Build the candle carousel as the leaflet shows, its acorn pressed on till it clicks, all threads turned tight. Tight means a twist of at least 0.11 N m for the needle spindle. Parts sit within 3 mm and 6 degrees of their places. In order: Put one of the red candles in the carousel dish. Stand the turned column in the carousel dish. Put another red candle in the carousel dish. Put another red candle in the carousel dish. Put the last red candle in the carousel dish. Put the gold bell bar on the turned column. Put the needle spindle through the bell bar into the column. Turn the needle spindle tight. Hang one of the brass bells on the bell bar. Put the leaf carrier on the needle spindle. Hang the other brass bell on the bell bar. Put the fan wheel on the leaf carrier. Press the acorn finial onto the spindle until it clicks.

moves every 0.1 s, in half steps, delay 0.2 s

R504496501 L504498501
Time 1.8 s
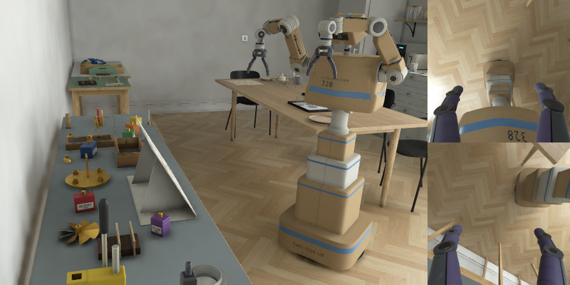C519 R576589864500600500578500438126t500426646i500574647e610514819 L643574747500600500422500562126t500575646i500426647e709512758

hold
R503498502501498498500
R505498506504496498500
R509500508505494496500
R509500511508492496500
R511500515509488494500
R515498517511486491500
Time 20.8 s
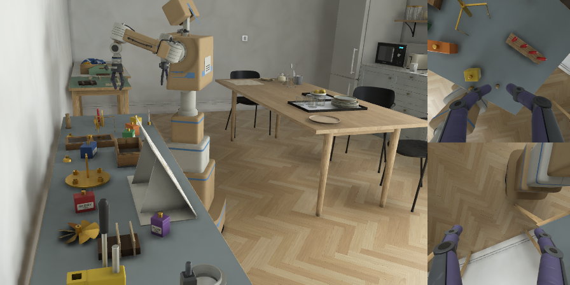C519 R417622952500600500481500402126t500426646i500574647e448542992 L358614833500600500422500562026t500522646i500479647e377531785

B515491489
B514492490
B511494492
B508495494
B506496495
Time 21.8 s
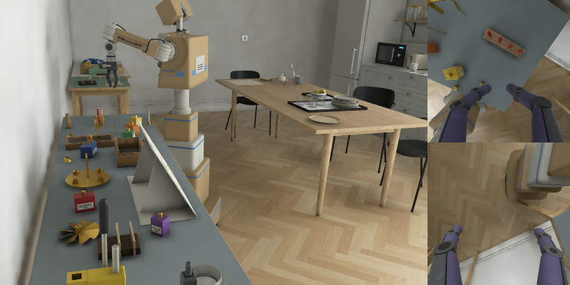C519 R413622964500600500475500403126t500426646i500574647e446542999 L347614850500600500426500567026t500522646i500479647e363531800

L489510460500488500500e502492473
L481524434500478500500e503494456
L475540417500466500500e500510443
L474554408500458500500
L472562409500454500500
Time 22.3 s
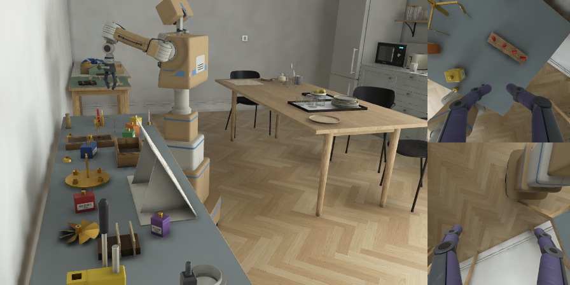C519 R413622964500600500475500403126t500426646i500574647e446542999 L344618840500600500418500558026t500522646i500479647e363531791

L473568411500452500500
L475572414500452500500
L479570428499460503500
L484566439499466503500
L490548464501478502500
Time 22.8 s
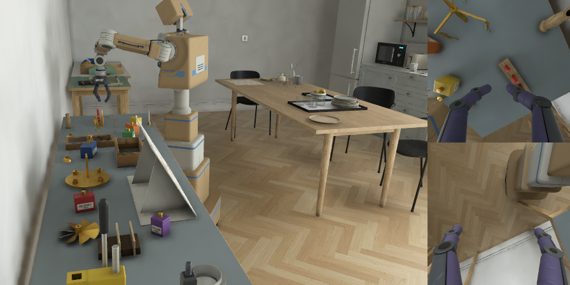C519 R413622964500600500475500403126t500426646i500574647e446542999 L337635818501600500402501520026t500522646i500479647e363543776

L496534482500488500500
L500516493498494501500
L502504496
L502498499501500502500
hold
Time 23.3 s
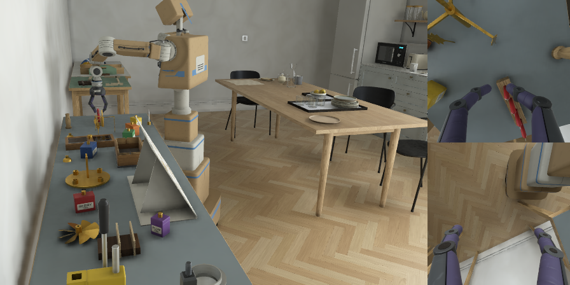C519 R413622964500600500475500403126t500426646i500574647e446542999 L335646811501600500400501505026t500522646i500479647e363549774

hold
hold
hold
L503494501
hold
hold
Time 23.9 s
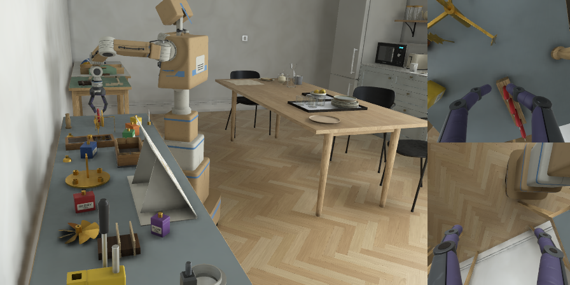C519 R413622964500600500475500403126t500426646i500574647e446542999 L335646811500600500400500505026t500522646i500479647e363549773

hold
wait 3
L497490514500492500500
L493484530500482500500
L488484545500472500500
L485488549500468500500
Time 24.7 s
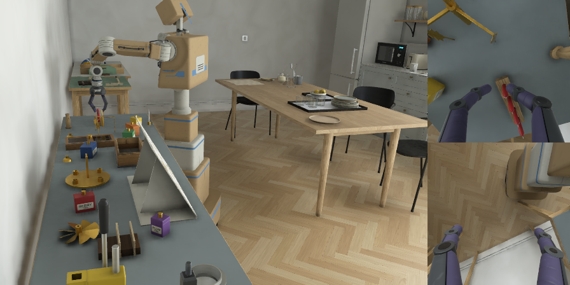C519 R413622964500600500475500403126t500426646i500574647e446542999 L334644813500600500400500502026t500522646i500479647e363548774

L489502535500474500500
L497514518500482500500
L500514504500490500500
hold
hold
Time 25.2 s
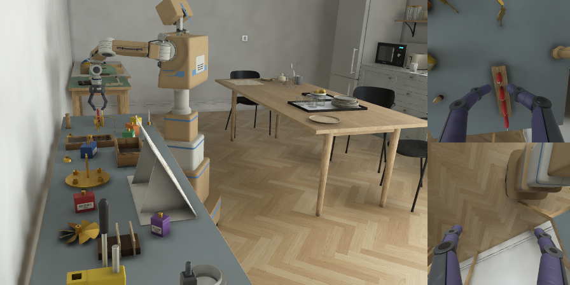C519 R413622964500600500475500403126t500426646i500574647e446542999 L331645822501600500402500480026t500522646i500479647e360551783

hold
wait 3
L502510496
L501522494501500502500
L501530494
L502532496
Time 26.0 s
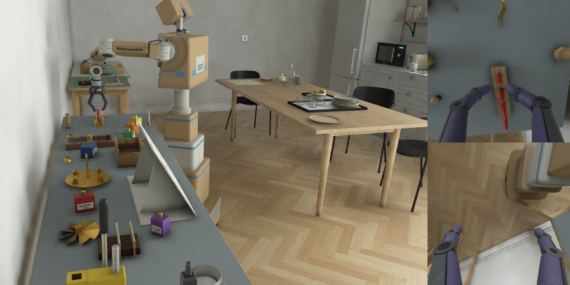C519 R413622964500600500475500403126t500426646i500574647e446542999 L331648821500600500402500480026t500522646i500479647e360552783

L503530498
L502524499
hold
L502502499
hold
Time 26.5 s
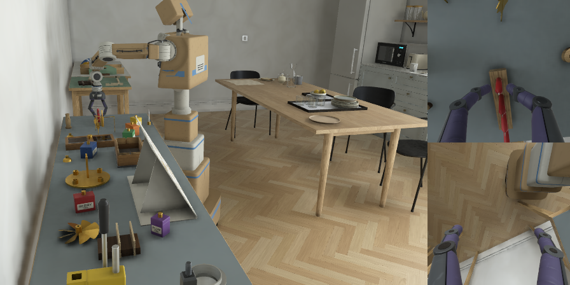C519 R413622964500600500475500403126t500426646i500574647e446542999 L331655821500600500402500480026t500522646i500479647e360557784

Lt500495500i500506500
hold
Lt500494500i500506500
Lt500495500i500506500
Lt500495500i500506500
Lt500495500i500506500
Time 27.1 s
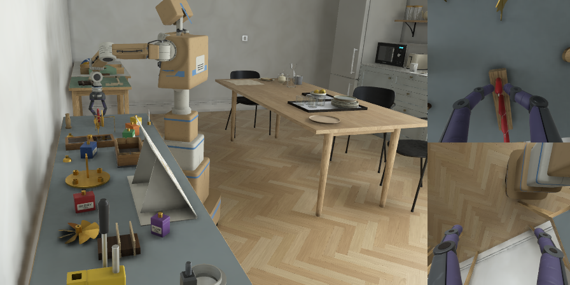C519 R413622964500600500475500403126t500426646i500574647e446542999 L331655821500600500402500480013t500515646i500485647e360557784

Lt500497499i500506498
Lt500491496i500515493
Lt500485492i500524487
Lt500482491i500525486
Lt500482491i500526486
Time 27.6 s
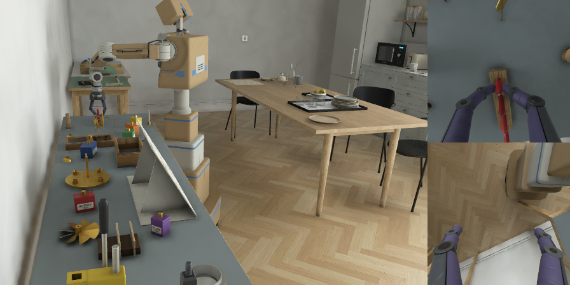C519 R413622964500600500475500403126t500426646i500574647e446542999 L331655821500600500402500480007t500513646i500489647e360557784

hold
hold
R495498510t500512500i500488500 L503480498t500483492
R487502524e507492500 L502460496
R480508540t500511500i500489500e509488499 L496440490
R473512552t500507499i500490499e506488499 L488430481500502500500
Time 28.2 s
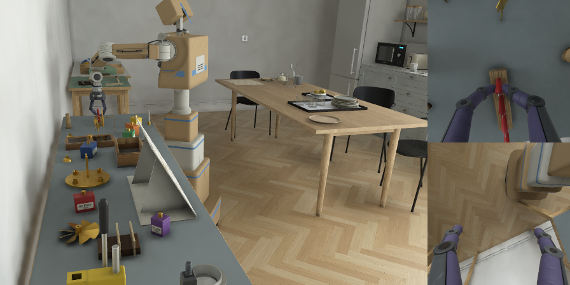C519 R412622965500600500475500403118t500432647i500567647e447541999 L331652821500600500402500479007t500512646i500489647e360554783

R464520564t500506500i500489500e503494501 L474418462500504500500
R461526571t500505500i500489500e494504499 L463416443499504498500
R461526573t500506500i500488500 L453414430499506498500
R463524570t500507500i500489500 L451422427500506500500
R467518558t500508500i500489500 L454436432500506500500
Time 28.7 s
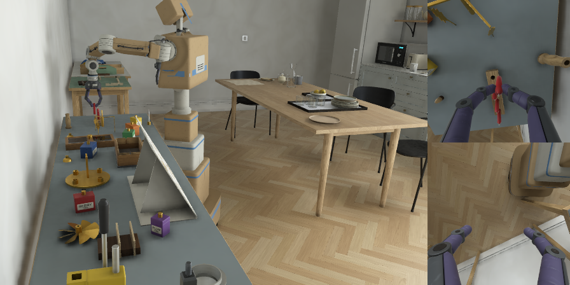C519 R403628981500600499475499403090t500444646i500551647e448541999 L324633812500600500402500482007t500512646i500489647e363543778

R471512548t500508500i500488500 L459450436
R480506536t500508500i500488500 L467466450
R489502523t500508500i500488500 L476482465498502501500
R496498509t500508500i500495500 L491492482
Rt500511500i500495500
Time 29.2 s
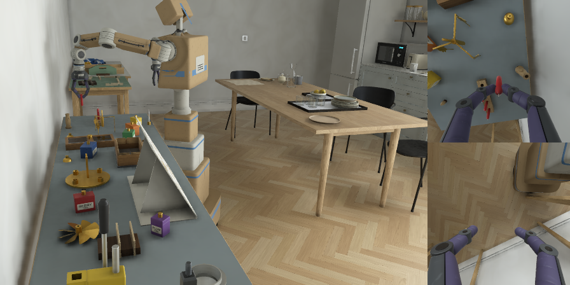C519 R396632994500600499475499403064t500455646i500535647e445542999 L314621797500600501401500485007t500512646i500489647e364538779

R502496499t500512500 L503498498
Rt500502500i500494499
Rt500511497i500480494
Rt500505499i500493499
Rt500503500i500505501 B499501506
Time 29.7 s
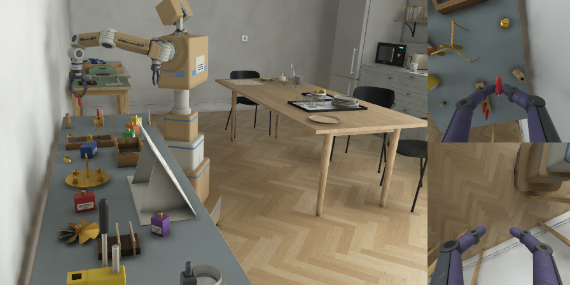C519 R395632995500600500475500403041t500468646i500526646e445543999 L312620795500600500401500486007t500512646i500489647e363538780

Ri500511503 B497503517
Rt500499501 B495506530
B492509542
B490511552
B488512561
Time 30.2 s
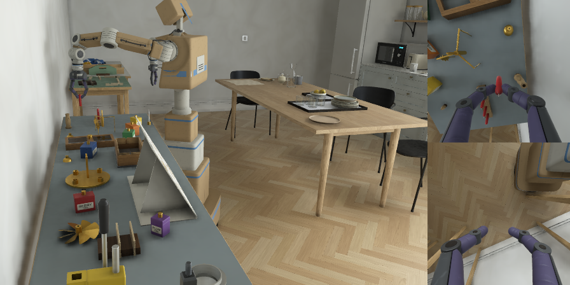C519 R390633991500600499480499402037t500472646i500526647e439543999 L316620787500600500402500482007t500512646i500489647e368538774

B486514571
B485515576
B485515578
B484516581
B485516579
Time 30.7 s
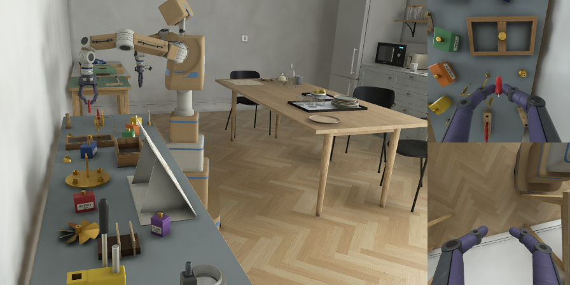C519 R365632961500600500506500400037t500473646i500527647e408543981 L346620745500600500410500457007t500512646i500489647e404538743

B485515577
B486514570
B487513564
B490511554
B492509544
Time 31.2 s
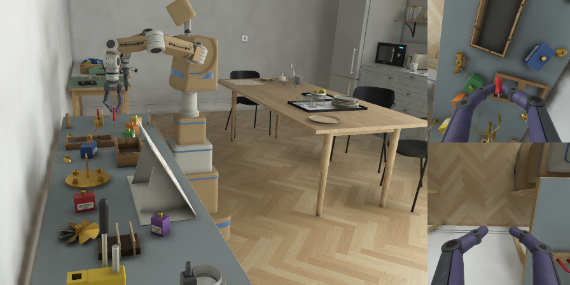C519 R349632924500600500532500405037t500473646i500527647e385543955 L389620711500600500425500434007t500512646i500489647e444538726

B494507533
B496504520
B499501509
B502500509
B505500519
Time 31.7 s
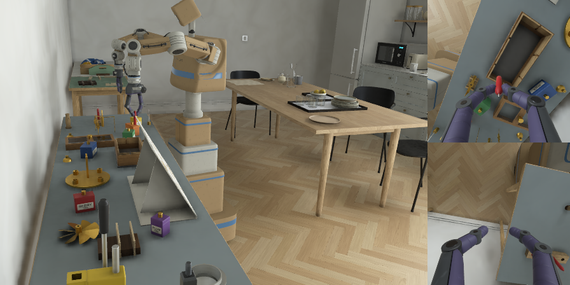C519 R345632906500600500544500410037t500473646i500527647e377543943 L411620700499600500433500425007t500512646i500489647e460538722

B509500533
B513500546
B515500555
B518500566
B519500572
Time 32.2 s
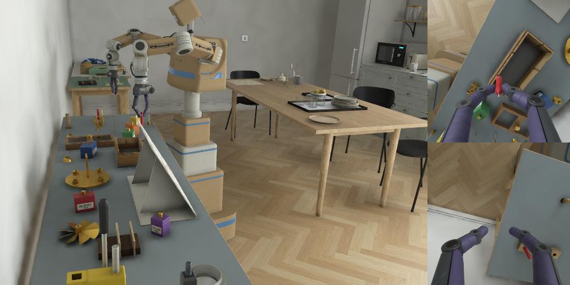C519 R335632890500600500554500416037t500473646i500527647e361543927 L424620692500600500442500418007t500512646i500489647e472538718

B521501577
B522501580
B522501580
B520501576
B519501571
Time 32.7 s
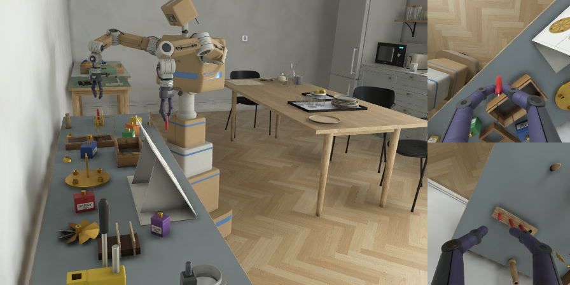C519 R319632845500600500574500433037t500473646i500527647e334543887 L458620678500600500466500406007t500512646i500489647e498538717

B517501564
B515500556
B512500544
B509500533
B505500519
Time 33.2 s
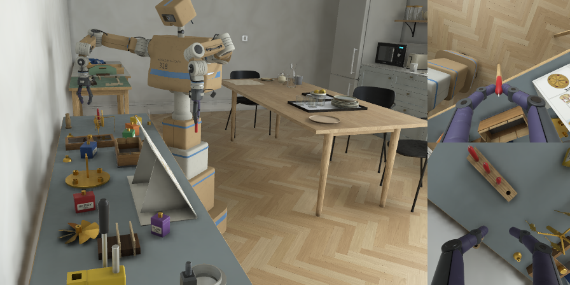C519 R316632807500600500587500451037t500473646i500527647e322543857 L487620674500600500487500401007t500512646i500489647e516538720

hold
hold
hold
hold
hold
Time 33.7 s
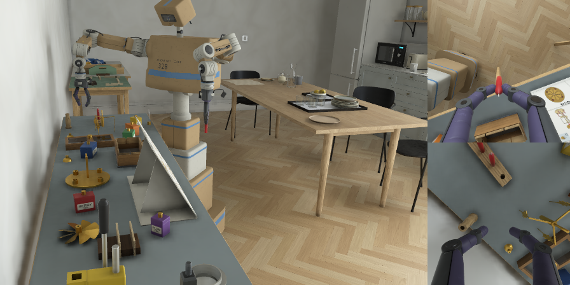C519 R316632796500600500590500456037t500473646i500527647e320543846 L496620675500600500494500400007t500512646i500489647e521538722

hold
hold
R483498505
R459498508
R430504513500502500500
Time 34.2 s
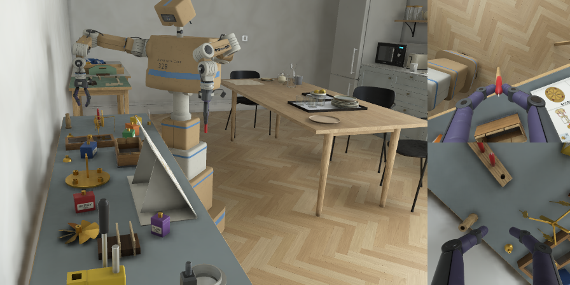C519 R316632796500600500590500456037t500473646i500527647e320543846 L496620674500600500494500400007t500512646i500489647e521538722

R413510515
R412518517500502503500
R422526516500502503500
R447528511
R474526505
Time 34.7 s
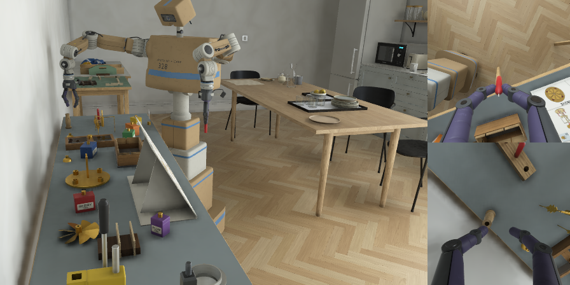C519 R295637799501600500589499455037t500473646i500527647e319546843 L496620674500600500494500400007t500512646i500489647e521538722

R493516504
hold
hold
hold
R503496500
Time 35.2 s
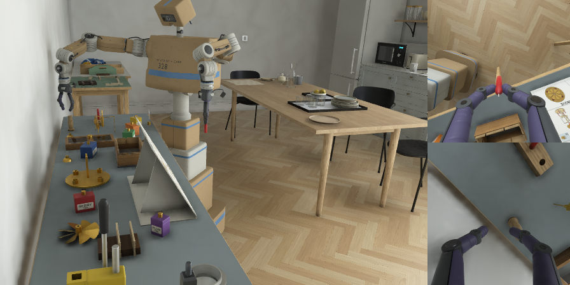C519 R291641800500600500589500455037t500473646i500527647e319548841 L496620674500600500494500400007t500512646i500489647e521538722

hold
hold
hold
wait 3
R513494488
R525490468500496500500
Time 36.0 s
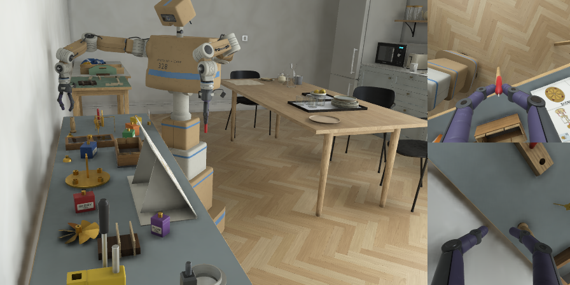C519 R291641800500600500589500455037t500473646i500527647e319548841 L496620674500600500494500400007t500512646i500489647e521538722

R540484446500490500500
R552480432500488500500
R555484430500488500500
R549494438500488500500
R531508460500492500500
